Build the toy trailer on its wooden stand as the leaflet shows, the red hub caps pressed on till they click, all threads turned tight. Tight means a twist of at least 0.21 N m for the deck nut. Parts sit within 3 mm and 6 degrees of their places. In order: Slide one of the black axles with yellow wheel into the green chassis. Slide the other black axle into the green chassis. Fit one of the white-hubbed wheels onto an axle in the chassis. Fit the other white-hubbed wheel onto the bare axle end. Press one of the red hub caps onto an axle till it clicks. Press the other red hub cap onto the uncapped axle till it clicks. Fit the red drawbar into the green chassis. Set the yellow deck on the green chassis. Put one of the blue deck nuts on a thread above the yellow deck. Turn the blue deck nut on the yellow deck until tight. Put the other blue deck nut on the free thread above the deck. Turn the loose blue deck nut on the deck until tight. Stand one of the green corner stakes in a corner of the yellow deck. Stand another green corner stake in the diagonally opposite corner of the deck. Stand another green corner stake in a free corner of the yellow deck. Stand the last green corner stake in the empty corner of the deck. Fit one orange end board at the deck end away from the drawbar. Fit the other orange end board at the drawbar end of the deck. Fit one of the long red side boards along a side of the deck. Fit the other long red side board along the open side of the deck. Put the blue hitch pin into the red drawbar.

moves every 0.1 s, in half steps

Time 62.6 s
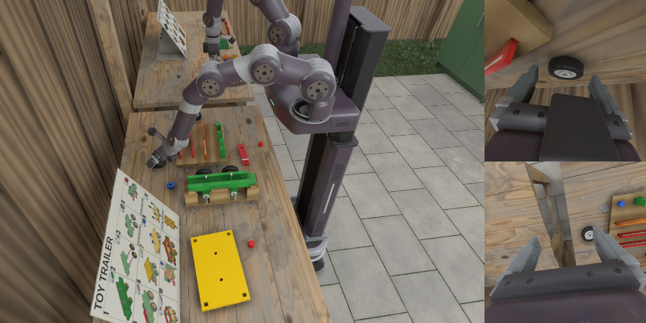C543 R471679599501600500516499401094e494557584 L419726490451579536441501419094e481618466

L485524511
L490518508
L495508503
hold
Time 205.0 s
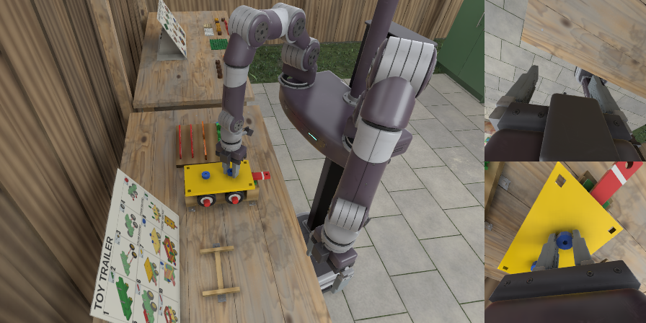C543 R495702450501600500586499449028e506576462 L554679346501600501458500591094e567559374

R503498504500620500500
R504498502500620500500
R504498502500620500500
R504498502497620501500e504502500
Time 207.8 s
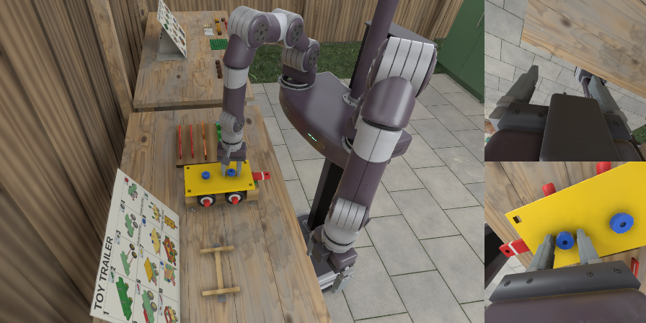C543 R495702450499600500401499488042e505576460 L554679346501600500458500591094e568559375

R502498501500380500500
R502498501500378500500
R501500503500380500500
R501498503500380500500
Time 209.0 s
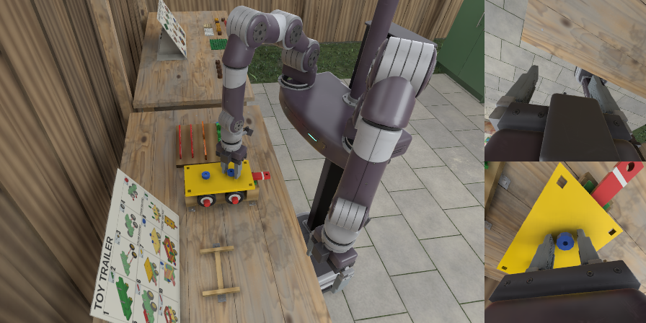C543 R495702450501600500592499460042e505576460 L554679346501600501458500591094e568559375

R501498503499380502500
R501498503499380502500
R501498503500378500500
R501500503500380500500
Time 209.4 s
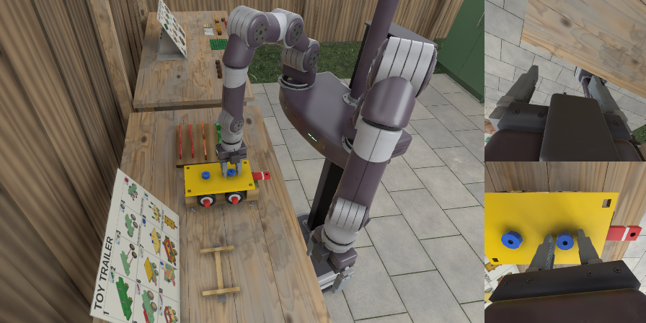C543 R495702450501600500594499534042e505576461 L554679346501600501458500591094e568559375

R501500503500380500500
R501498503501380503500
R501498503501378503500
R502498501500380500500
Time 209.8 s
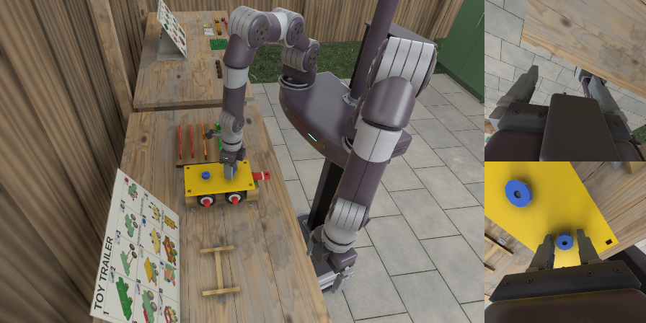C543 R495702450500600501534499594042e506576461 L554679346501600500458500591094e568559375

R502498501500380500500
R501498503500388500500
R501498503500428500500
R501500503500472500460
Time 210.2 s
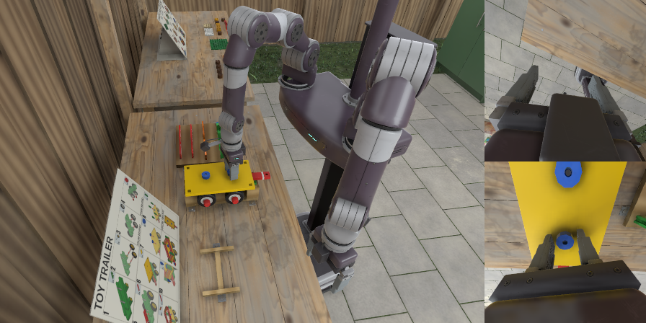C543 R495702450500600501463499593042e506576460 L554679346501600501458500591094e568559375

R501500503499494502460
R501498503500500500470
hold
R501498503500510500500
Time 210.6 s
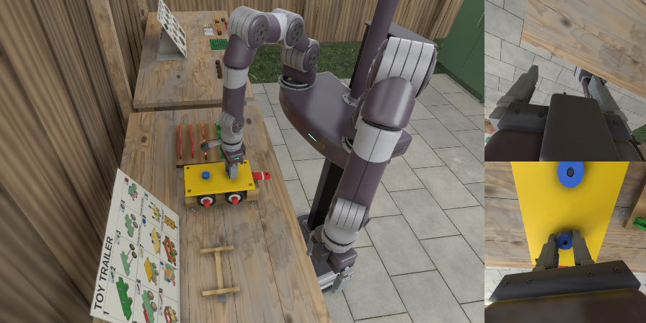C543 R495702450500600501461499592028e505576460 L554679346501600501458500591094e568559375

R501498503500548500500
R501498503498592499500
R501498503498614499500
R501498503500618500500
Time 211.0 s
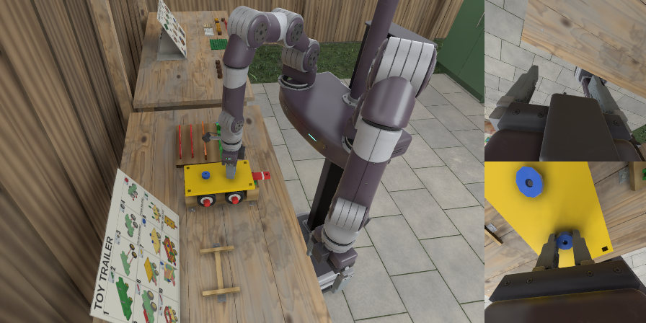C543 R495702450501600500524499597028e505576461 L554679346501600501458500591094e568559375

R501500503500620500500
R501500503500620500500
R503498504498620499500
R503498504498620499500
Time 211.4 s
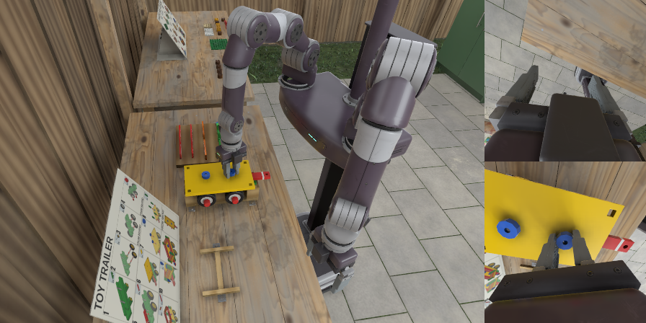C543 R495702450501600500584499554028e505576461 L554679346501600501458500591094e568559375

R503500504500620500500e503502504 Le498500499
R503500504500620500500
R503500504500620500500
R503498504498620499500
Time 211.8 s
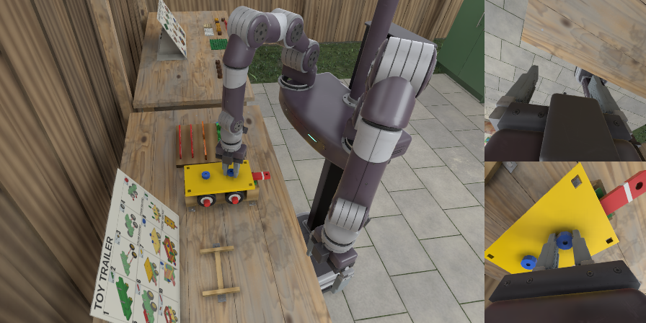C543 R495702450501600500592499461028e505576461 L554679346501600500458500591094e568559375

R503498504498620499500
R503500504500620500500
R503500504500620500500
R503500504500620500500
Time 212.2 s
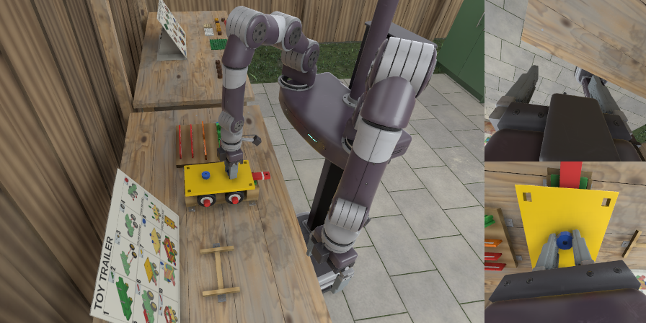C543 R495702450500600500530500405028e505576460 L554679346501600501458500591094e568559375

R503500504498620499500
R503500504498620499500
R503500504500620500500
R504500502500620500500
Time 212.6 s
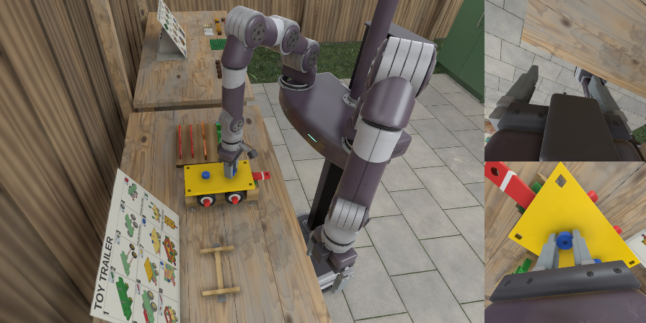C543 R495702450500600499457499410028e504576460 L554679346501600500458500591094e568559375

R502500501500620500500
R502500501500618500500
R502500501502620501500
R502500501503620499500
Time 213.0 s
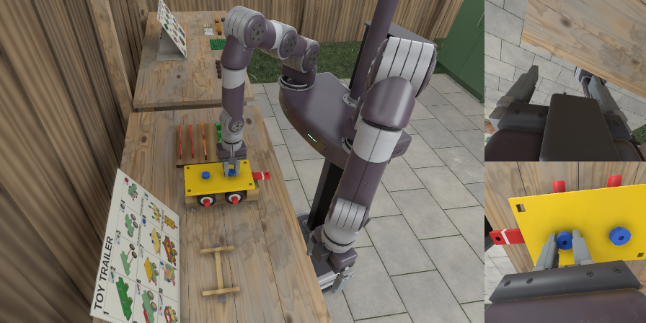C543 R495702450500600499401500485028e503576459 L554679346501600501458500591094e568559375

R502500501503620499500
R502500501503612499500
R502500501503572499500
R502500501503528499500
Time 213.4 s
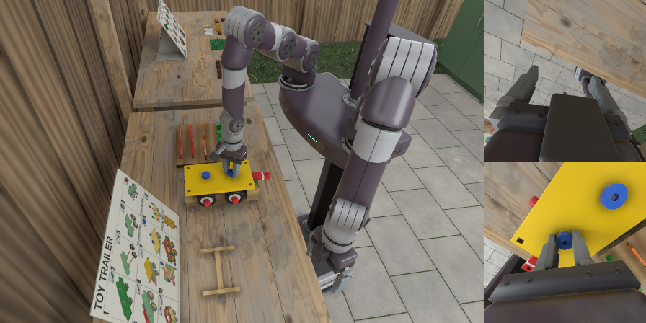C543 R495702450500600499412500547028e503576459 L554679346501600501458500591094e568559375

hold
R501500503503500499500
hold
hold
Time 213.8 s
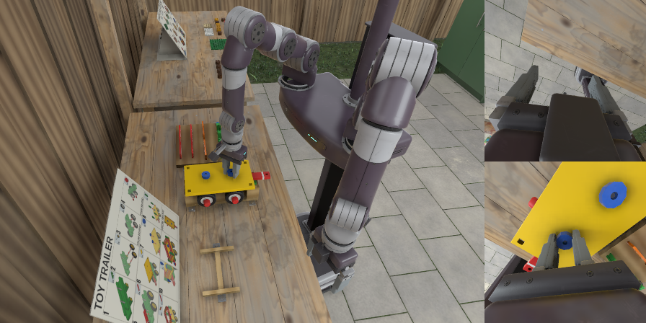C543 R495702450500600500412500548028e503576459 L555679346500600501458500591094e568559375

hold
hold
R501500503503500499514
hold
hold
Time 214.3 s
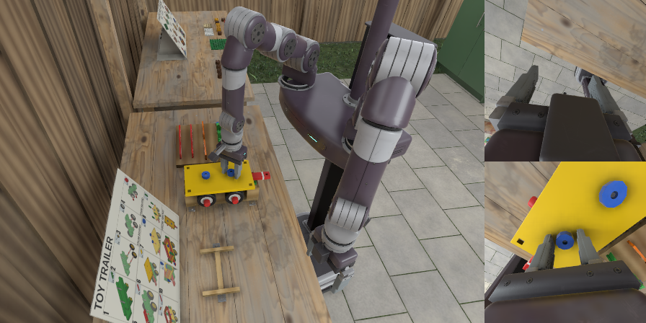C543 R495702450500600500412500548042e503576459 L554679346501600500458500591094e568559375

R502498501
R502498501499490502500
R502498501499450502500
R501500503502408501500
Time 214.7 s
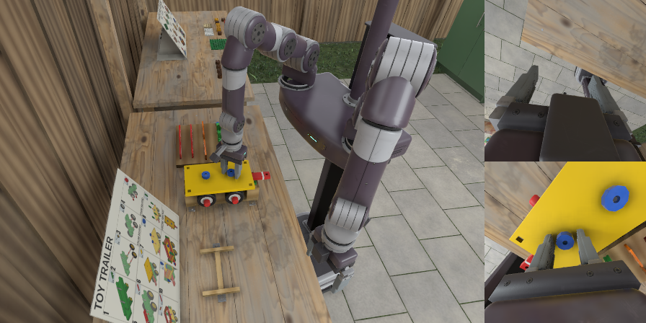C543 R495702450499600500406499535042e504576459 L554679346501600501458500591094e568559375

R501500503502384501500
R501498503500380500500
R503498504500380500500
R503500504500380500500
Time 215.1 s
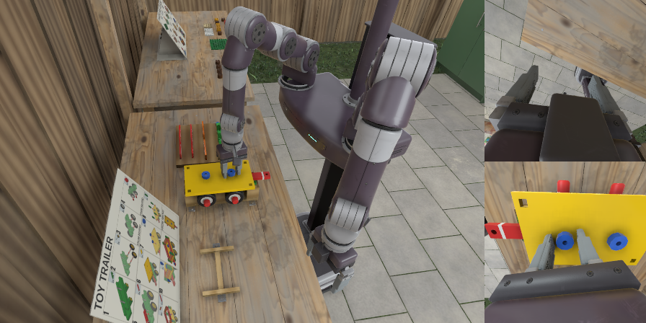C543 R495702450499600500412499453042e504576458 L554679346501600501458500591094e568559375

R503500504501380498500
R501500503501380498500
R501498503501380498500e498504504 Le500500500
R502498501501380498500
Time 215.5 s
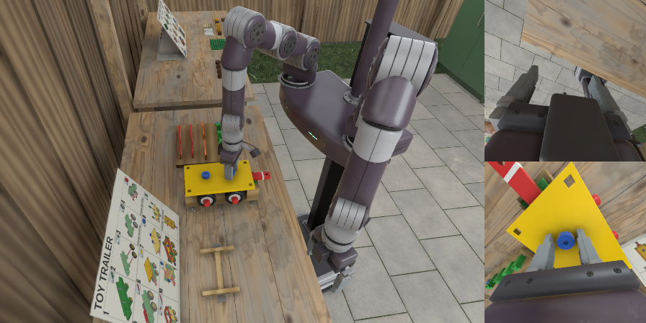C543 R495702450499600500475499403042e503576458 L554679346500600500458500591094e567558374

R503498504501370498500
R497500501500498500500 L501500503
R499500502500498500500
L501502503
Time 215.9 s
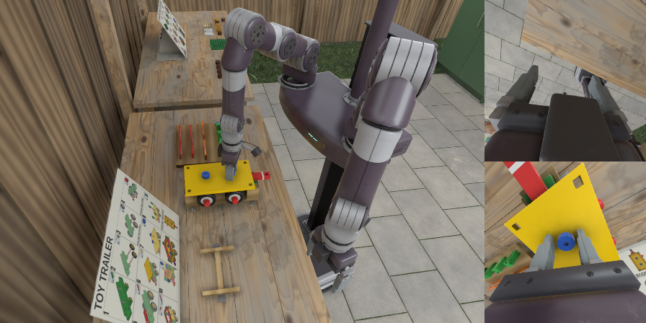C543 R495703450499600500480500402042e503577458 L555679346501600501458500591094e567559375

hold
hold
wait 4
Re511504510
Re516504517
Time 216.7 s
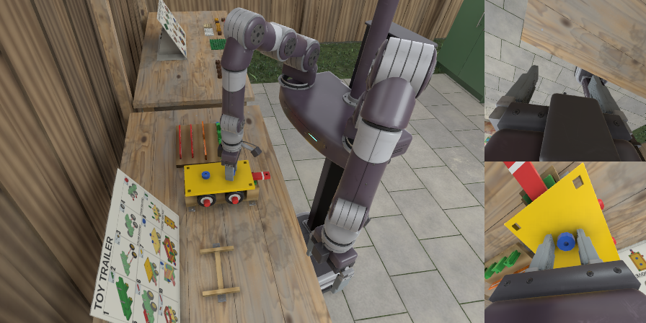C543 R495703450499600500480500402042e503577458 L555680347501600501458500591094e567559375

Re523506526
R500498500e531510535
Re540514544
Re551518554
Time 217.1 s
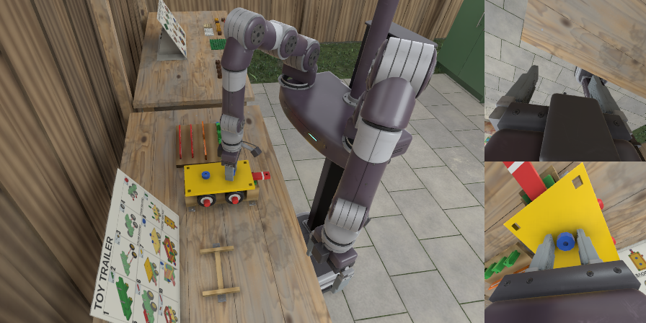C543 R495703450499600501480500402042e503577458 L555680347501600501458500591094e567559375

Re562524567 Le498500499
hold
hold
hold
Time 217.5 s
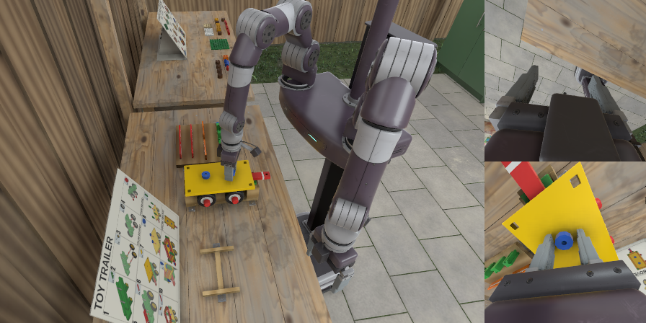C543 R495703450499600500480500402042e511579466 L555679347500600500458500591094e567559375

hold
hold
hold
hold
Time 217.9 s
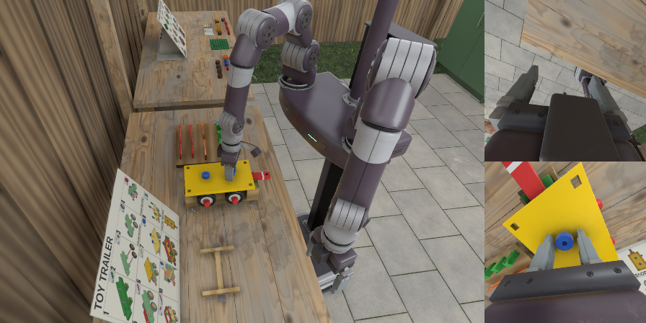C543 R495703450499600500480500402042e511580466 L554680346501600501458500591094e567559374

R504498505
hold
hold
hold
R500494500498498499500
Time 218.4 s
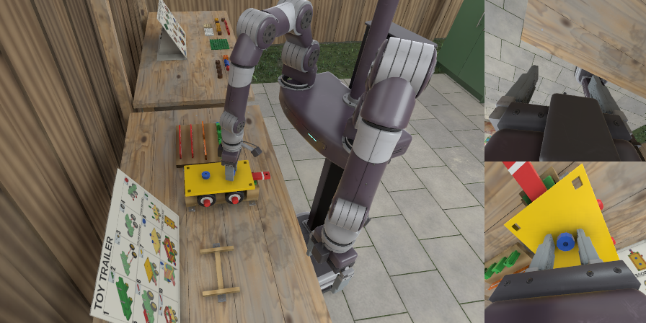C543 R495703450499600500480500402042e511579466 L555680347501600500458500591094e567559374

R500492500498488499500
R499492502498448499500
R499496502500408500500
R501498503500388500500
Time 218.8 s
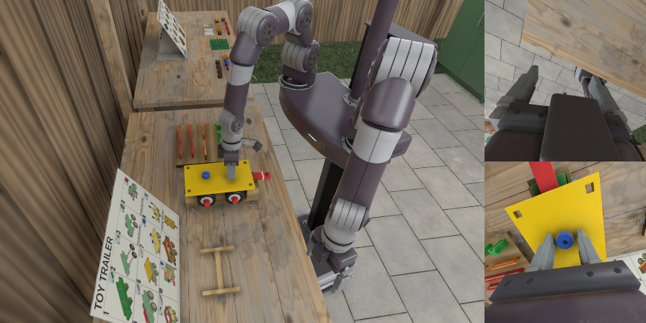C543 R495702450500600499514499401042e511579467 L555680347501600500458500591094e567559374

R502500501502384501500
R501498503502384501500
R501498503500384500500
R501498503500384500500
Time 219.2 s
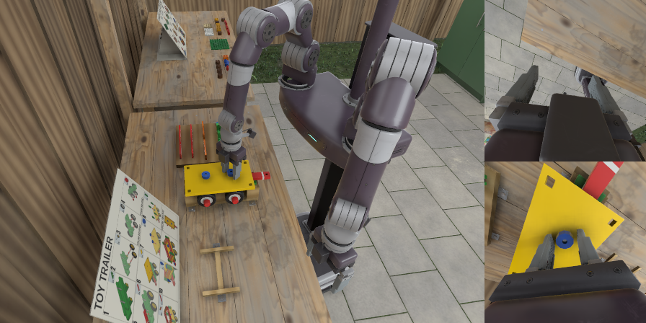C543 R495702450501600500576500436042e511579467 L554680347501600501458500591094e567559374

R501500503500384500500
R501500503500384500500
R501498503499384502500
R501498503499384502500
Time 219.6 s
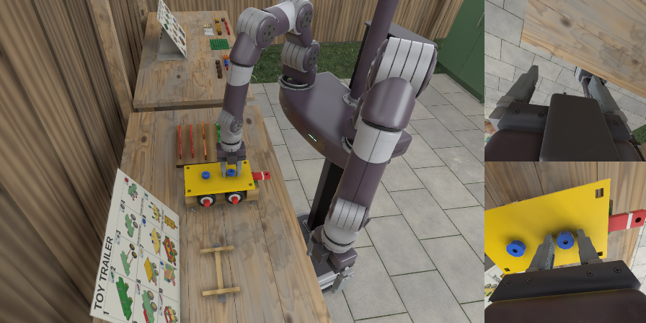C543 R495702450501600500599499513042e511579467 L554680347501600501458500591094e567559374

R501498503501384503500
R501498503502382501500
R501498503500382500500
R501500503500384500500
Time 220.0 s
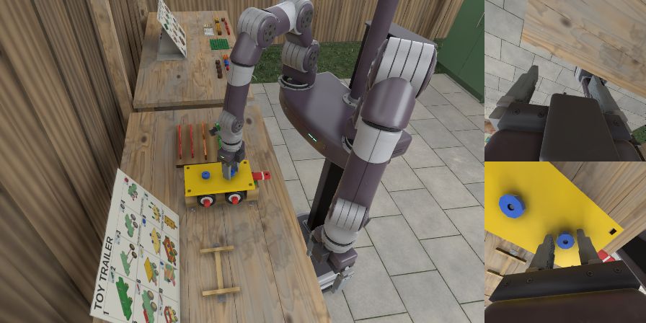C543 R495702450500600501556499583042e512579467 L555680347501600500458500591094e567559374

R499500502499384502500
R500498500499384502500
R501498503500392500500
R503498504500430500500
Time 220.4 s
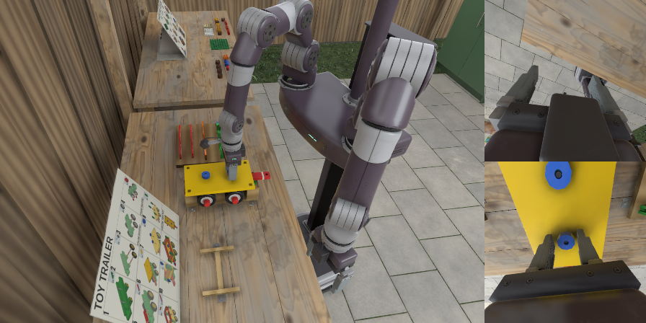C543 R495702450500600501467499595042e511579467 L555680347501600501458500591094e567559374

R503498504500474500460
R501498503500496500460
R501500503500500500467
hold
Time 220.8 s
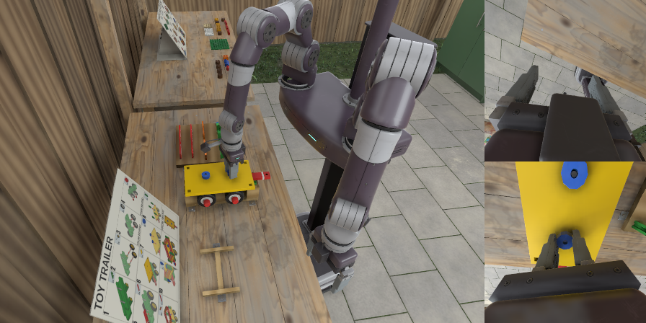C543 R495702450500600501456499590028e511579467 L555680347501600500458500591094e567559374

R501500503500508500500
R501500503500550500500
R501500503500594500500
R501500503500616500500
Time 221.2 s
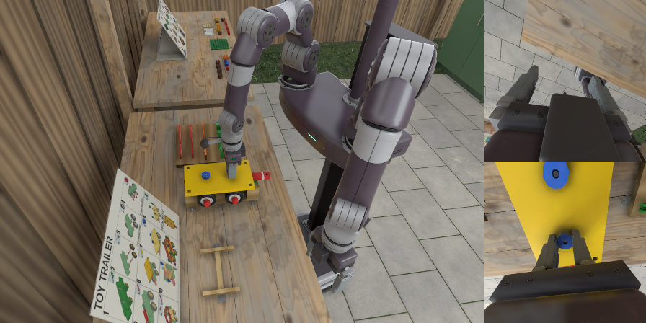C543 R495702450500600501478499598028e512579467 L555680347501600501458500591094e567559374

R501500503500620500500
R502500501498620499500
R502500501498620499500
R502500501498620499500
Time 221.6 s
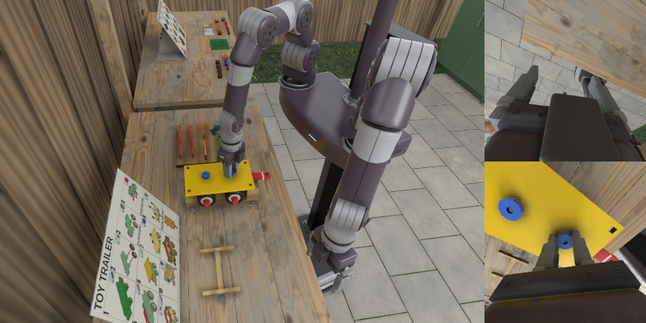C543 R495702450500600501559499580028e511579467 L554680347501600500458500591094e567559374

R502500501498622499500
R502500501498622499500
R502500501498622499500
R500500500498620499500
